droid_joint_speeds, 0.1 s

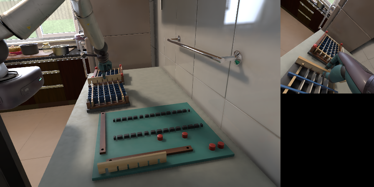R joints -14 58 39 97 20 8 -79, 385 440 107, -1 8 -100, 1 100 8, 0, tips 15 36 125, 16 53 126, 7 44 68, -9 40 60, -20 39 56. Torso joints 739. Base. Camera 490 -651 437, 10 91 -40, 99 -13 -6

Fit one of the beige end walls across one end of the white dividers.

[0.00, 0.07, 0.00, -0.02, -0.02, -0.04, -0.02, 1.00, 0.000, 0.000, 0.000, 0.000, 0.000, 0.000, 0.000, 0.000, 0.000, 0.000, 0.000, 0.000, 0.000, 0.000, 0.000, 0.000, 0.000, 0.000, 0.00]
